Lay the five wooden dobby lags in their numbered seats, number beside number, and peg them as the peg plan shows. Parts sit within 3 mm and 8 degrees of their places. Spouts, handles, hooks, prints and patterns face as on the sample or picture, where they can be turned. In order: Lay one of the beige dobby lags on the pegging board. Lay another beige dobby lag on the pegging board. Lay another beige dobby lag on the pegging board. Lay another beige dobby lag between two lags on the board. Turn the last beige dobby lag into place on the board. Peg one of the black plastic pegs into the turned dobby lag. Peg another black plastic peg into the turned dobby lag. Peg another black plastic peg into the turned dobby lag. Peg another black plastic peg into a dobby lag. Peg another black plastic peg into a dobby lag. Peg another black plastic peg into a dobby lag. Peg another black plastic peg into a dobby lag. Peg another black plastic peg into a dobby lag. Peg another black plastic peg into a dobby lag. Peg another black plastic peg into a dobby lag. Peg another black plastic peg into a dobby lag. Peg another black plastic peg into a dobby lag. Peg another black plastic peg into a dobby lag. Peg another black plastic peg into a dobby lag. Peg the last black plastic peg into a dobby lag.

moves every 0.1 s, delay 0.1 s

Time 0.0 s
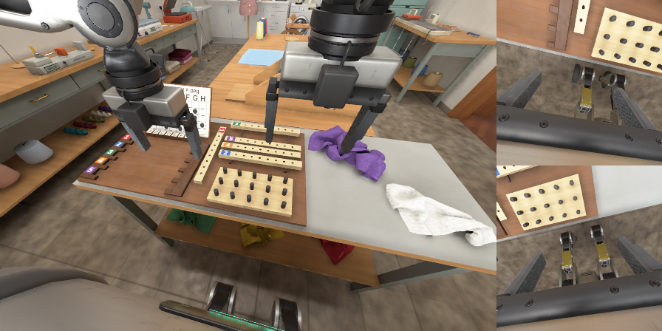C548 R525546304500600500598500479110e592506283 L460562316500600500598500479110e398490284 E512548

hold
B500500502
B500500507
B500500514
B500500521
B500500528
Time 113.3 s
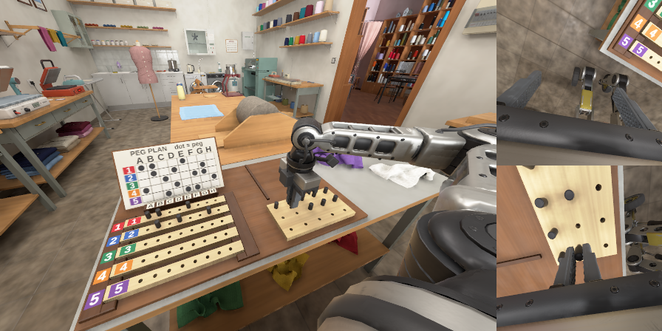C533 R531590338500600500536500407012e600536313 L411567255500600500581500559110e393494188 E464533

R446500488
R446501488
R446500487
R445500487
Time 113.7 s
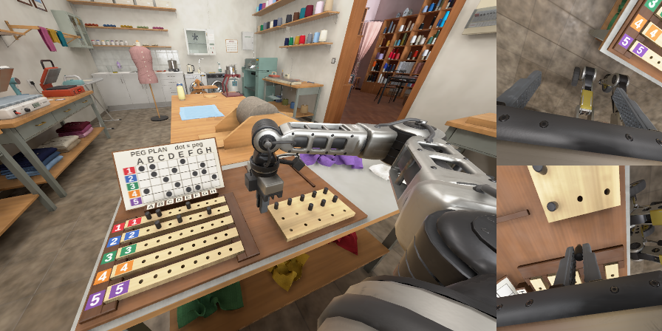C533 R508591333501600500535500407012e582538329 L411567255500600500581500559110e393495188 E464533

R445500488
R445500488
R446500487
R446500487
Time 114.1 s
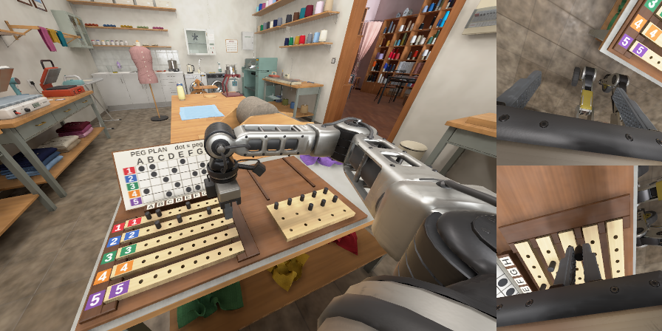C533 R484591328501600500535500406012e558541337 L411567255500600500581500559110e393494188 E464533

R445500488
R445500488
R446501488
R450503488
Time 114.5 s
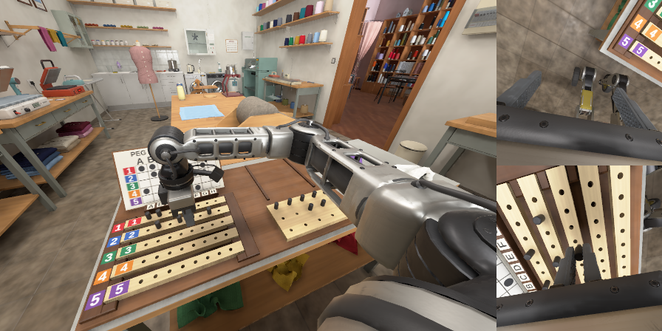C533 R460591323501600500535500406012e533541338 L411567255500600500581500559110e393494188 E464533

R466510492
R483517497
R495513500
R499505500
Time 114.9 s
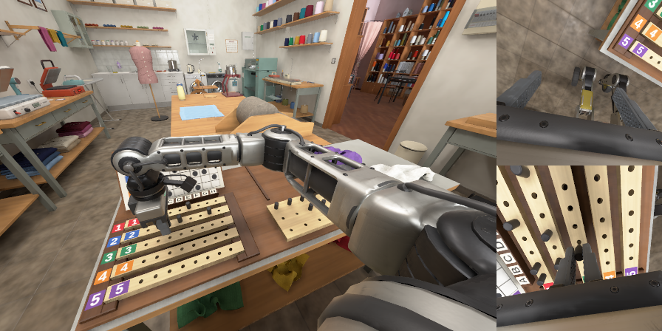C533 R448596320500600500535500406012e518543334 L411567255500600500581500559110e393494188 E464533

hold
hold
R501504500
R501508500
R500510501
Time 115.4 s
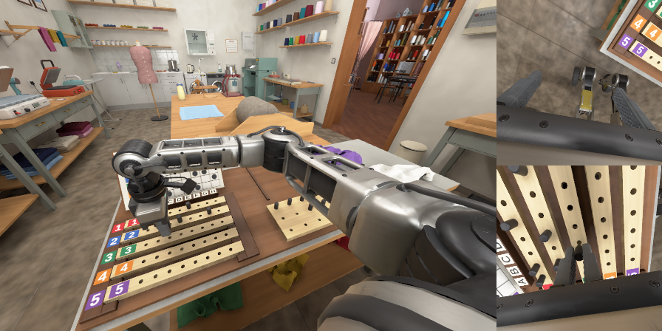C533 R448597320500600500535500407012e518544334 L411567255500600500581500559110e393495188 E464533

R500509501
R500509500
R500512500
R500513500
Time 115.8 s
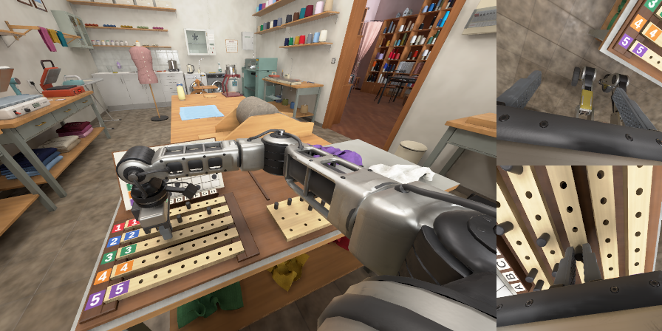C533 R447600320500600500536500407012e518546334 L411567255500600500581500559110e393495188 E464533

R501514500
R501512500
hold
hold
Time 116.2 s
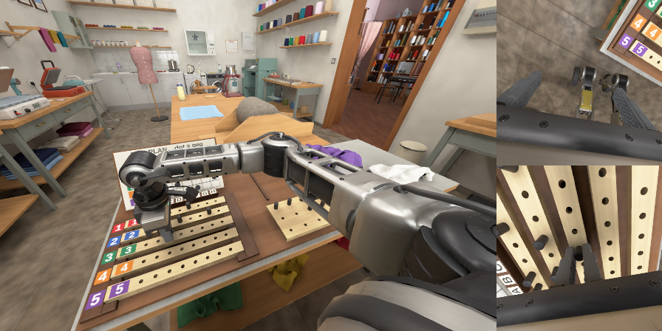C533 R447602320499600500536500407012e518547334 L411567255500600500581500559110e393495188 E464533

R501506500
R501502500500500499516
hold
hold
hold
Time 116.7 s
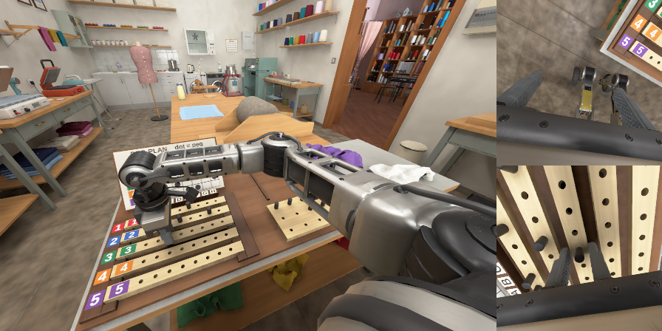C533 R448603320500600500536500407028e518547333 L411567255500600500581500559110e393495188 E464533

R500497500
R500489500
R502480500
R517479504e516487507
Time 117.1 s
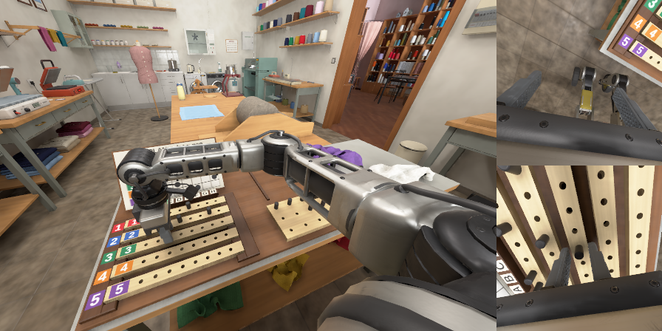C533 R448600320500600500536500407028e518546334 L411567255500600500581500559110e393495188 E464533

R534483509e532488511
R545491512
R550497512
R552500512
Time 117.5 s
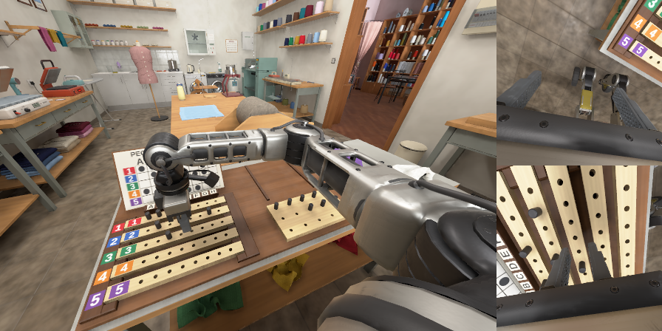C533 R463594324500600500535501407028e531542337 L411568255500600500581500559110e393495188 E464533

R552500512
R552500513
R552501513
R552501513
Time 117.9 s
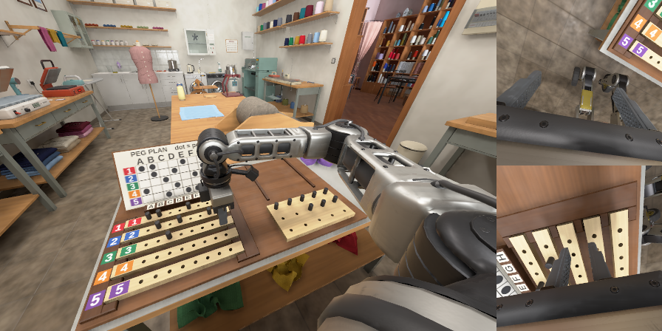C533 R485594329500600500536501407028e554542338 L411568255500600500581500559110e393495188 E464533

R552500512
R552500512
R552500513
R552500513
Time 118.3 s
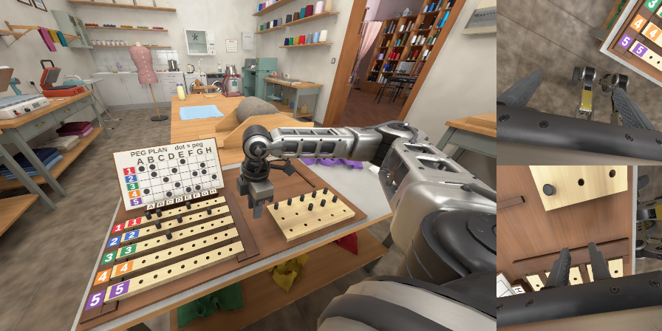C533 R508594334500600500536500407028e577540331 L411568255500600500581500559110e393495188 E464533

R552500513
R552500513500500500500
R552500513
R551501513
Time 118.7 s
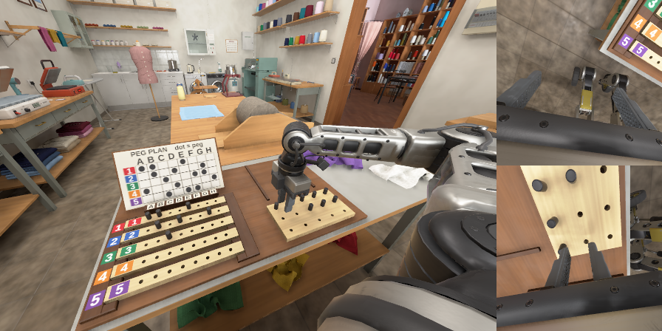C533 R531594340500600500536500407028e597537317 L411568255500600500581500559110e393495188 E464533

R548501512
R538504509
R526506506
R512505503e505502494
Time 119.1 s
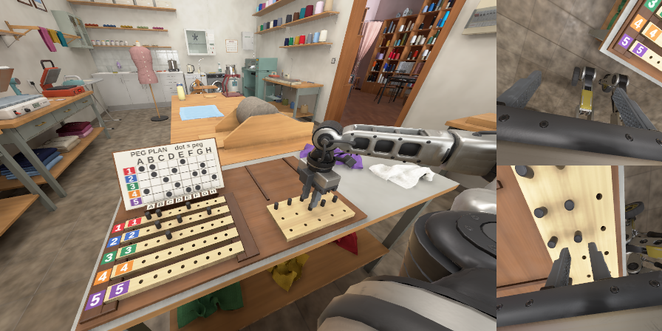C533 R549595344500600500536500407028e607533304 L411567255500600500581500559110e393495188 E464533

R504502501
hold
hold
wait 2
R499500500
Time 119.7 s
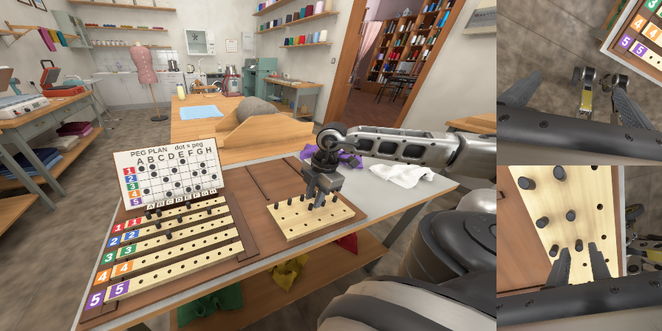C533 R551596345500600500536500407028e609534302 L411567255500600500581500559110e393495188 E464533

hold
R499501500
hold
hold
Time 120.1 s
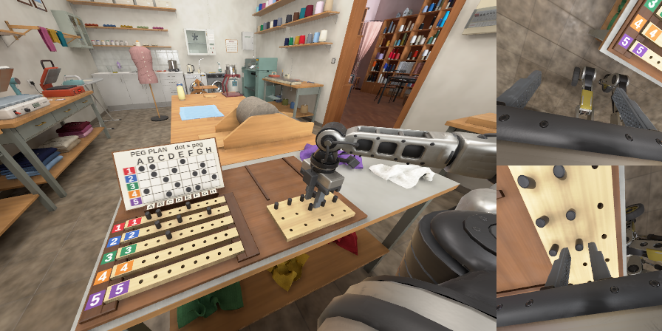C533 R551596345500600500536500407028e608534302 L411567255500600500581500559110e393495188 E464533

hold
R500506500
R500512500
R500515500
R500514500
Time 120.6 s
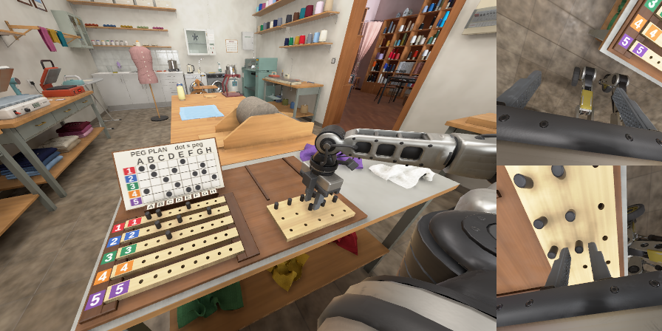C533 R551598345500600500536500407028e608534302 L411567255500600500581500559110e393495188 E464533

R500509500
hold
hold
R500499500500500500472
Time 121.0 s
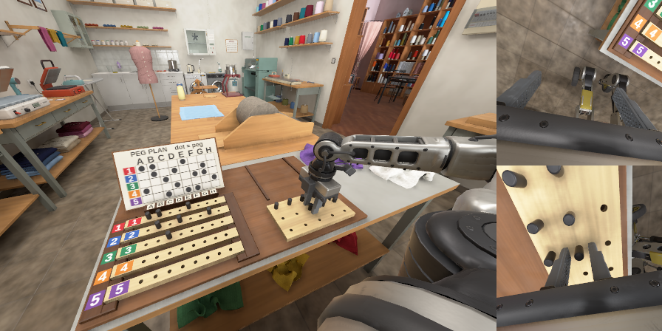C533 R551602345500600500536500407028e608534303 L411567255500600500581500559110e393495188 E464533

hold
R500500500
hold
R500499500
R500490500
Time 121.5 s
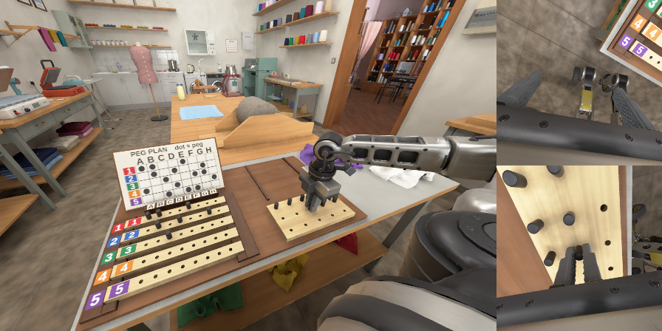C533 R551602345500600500536500407012e608534303 L411567255500600500581500559110e393495188 E464533

R498480500
R489474497
R478474495
R464483493
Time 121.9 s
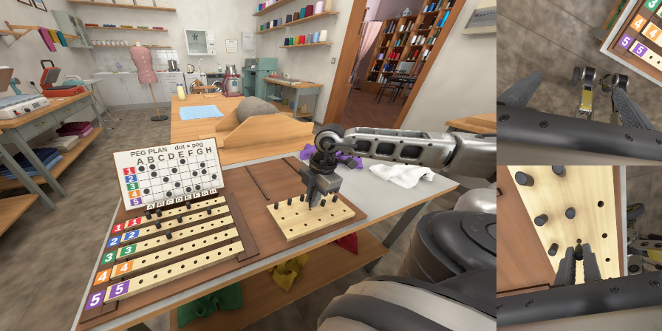C533 R549595344500600500535500406012e608534303 L411567255500600500581500559110e393495188 E464533

R454494491
R450500489
R450501489
R449500489
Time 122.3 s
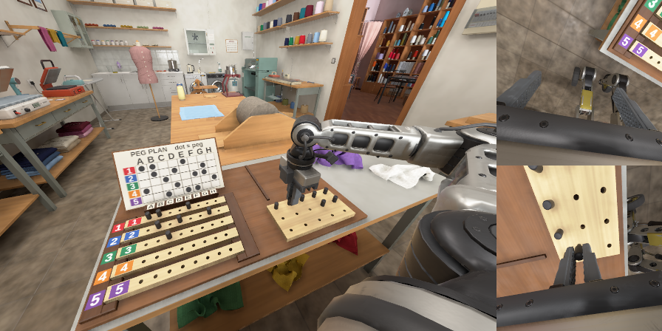C533 R531591341500600500536500407012e598536316 L411567255500600500581500559110e393495188 E464533

R449500490e458504532
R449500490e455501529
R450500490
R450500489
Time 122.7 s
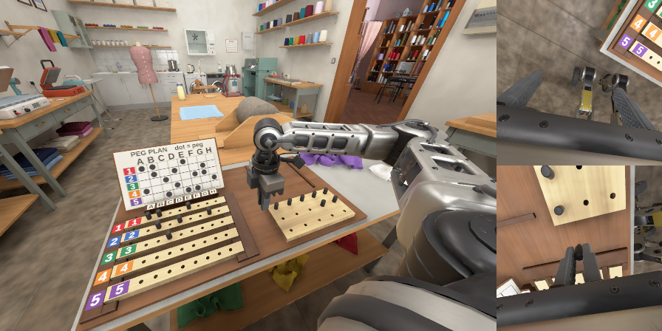C533 R509591336500600500536500407012e580539329 L411568255500600500581500559110e393495188 E464533

R450500489
R449500489
R450500490
R451501490
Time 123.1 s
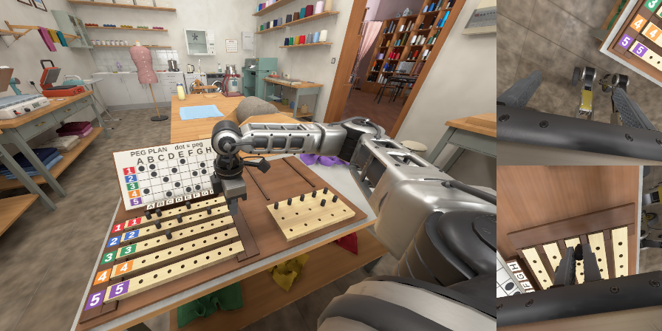C533 R487591331500600500535500406012e558540337 L411567255500600500581500559110e393494188 E464533

R454504490
R469511493
R486516497
R497512500
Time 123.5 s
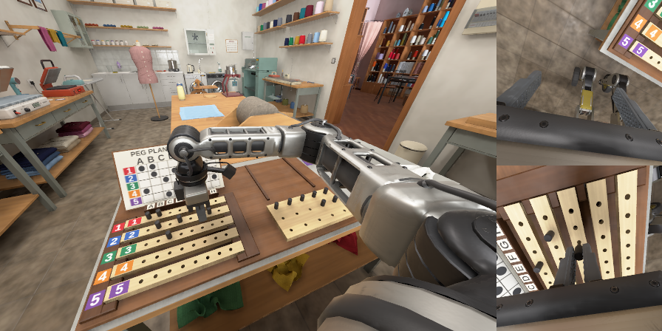C533 R469593327501600500536500407012e540542339 L412567255500600500581500559110e393494188 E464533

hold
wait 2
R500500500
hold
R500504500
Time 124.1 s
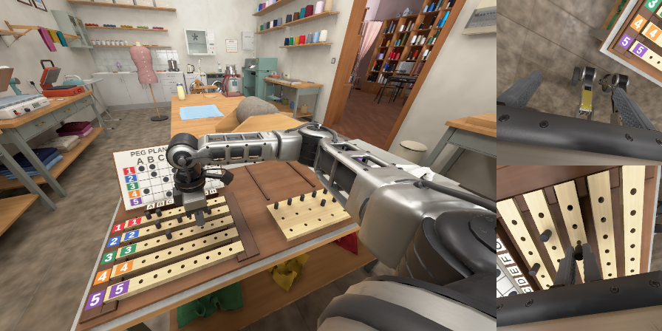C533 R468596327500600500536500407012e539543338 L411567255500600500581500559110e393495188 E464533

R500508500
R500510500
R500509500
R500510500
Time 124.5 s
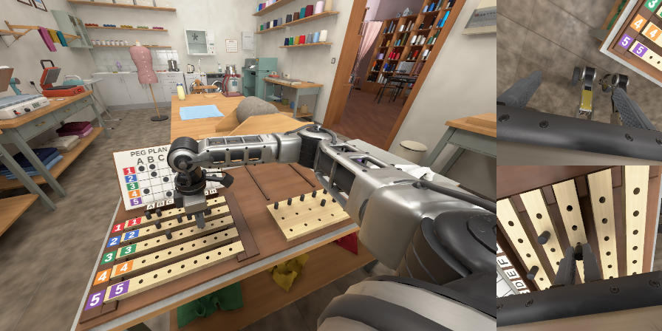C533 R468599327500600500536500407012e539545338 L411567255500600500581500559110e393495188 E464533

R500512500
R500513500
R500514500
R500512500
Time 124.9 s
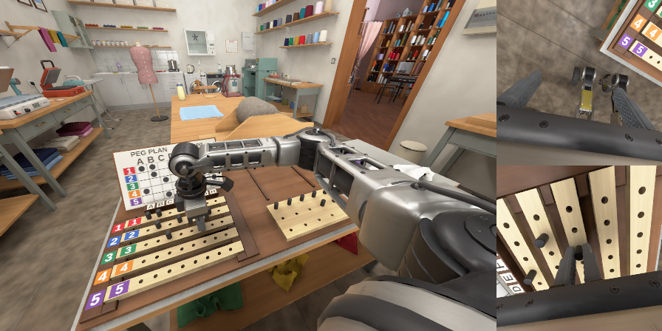C533 R467602328500600501536501407012e539546338 L411567255500600500581500559110e393495188 E464533

hold
hold
R500506500
R500502500499500500516
hold
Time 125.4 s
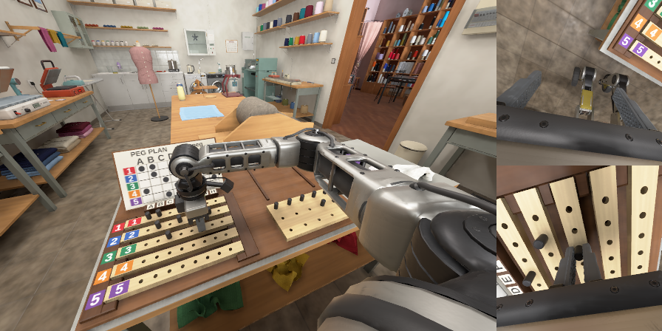C533 R467602328500600500536500407012e539546338 L411567255500600500581500559110e393495188 E464533

hold
hold
R500497500
R500488500
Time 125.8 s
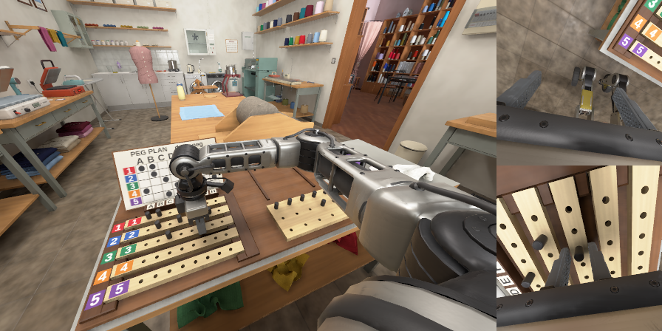C533 R468602327500600500536500407028e539547338 L411567255500600500581500559110e393495188 E464533

R504480501
R519479504
R536484508
R547491511
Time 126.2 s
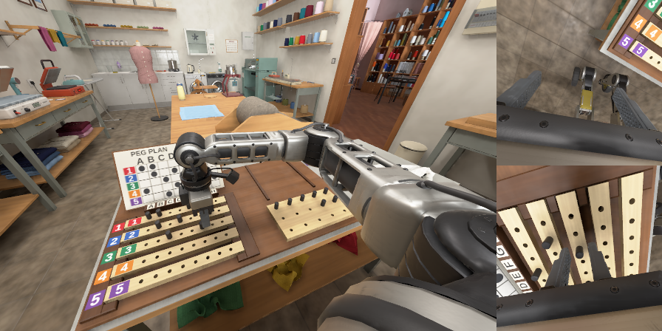C533 R473595329500600500536500407028e543544339 L411567255500600500581500559110e393495188 E464533

R551497512
R553500512e553494489
R553500512e552491485
R553500512
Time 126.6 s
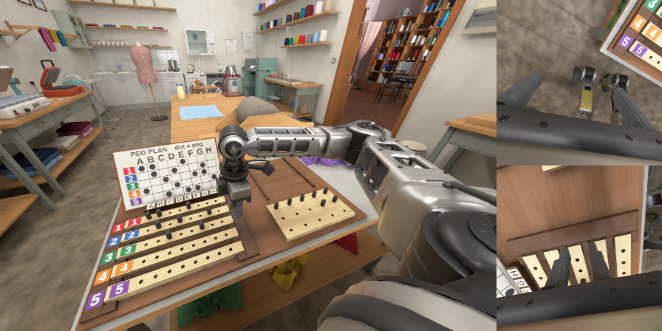C533 R495594334499600500536500407028e565542336 L411567255500600500581500559110e393495188 E464533

R554501512500500499500
R554501513
R553500513
R553500512
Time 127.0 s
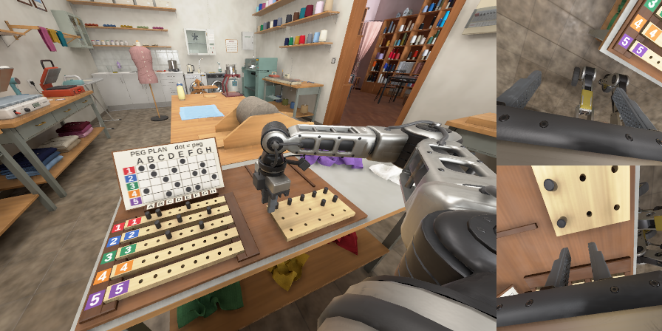C533 R518593339500600500536500407028e587539326 L411567255500600500581500559110e393495188 E464533

R553500512
R553500512
R553500513
R553500513
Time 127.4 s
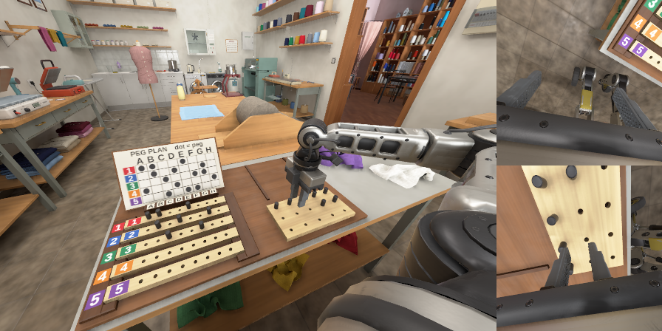C533 R541593344500600500536500407028e603535311 L411567255500600500581500559110e393495188 E464533

R550501512
R539504509
R526507506
R513505503
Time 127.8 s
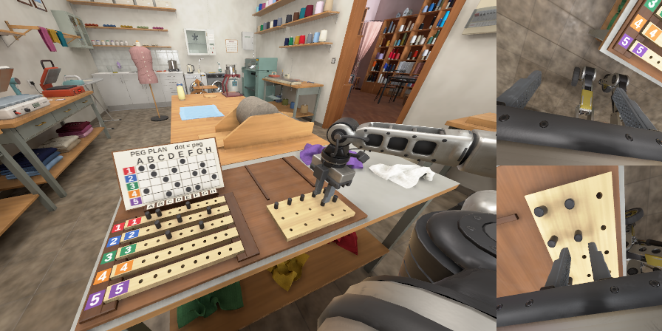C533 R560595349500600499536500407028e610532298 L411567255500600500581500559110e393495188 E464533

R505502501
hold
hold
R499506500
